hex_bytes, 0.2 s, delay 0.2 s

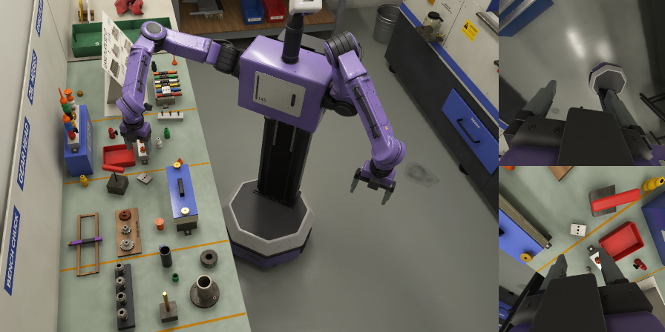R -334 1187 1063, 0 100 0, -97 0 22, 62. L 452 1105 830, 0 100 0, -90 0 43, 94. Base. Camera 1351, 4 76 64, 100 -6 0

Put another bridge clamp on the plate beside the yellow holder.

8077FB93C81480E836578800800800800800800000800800800
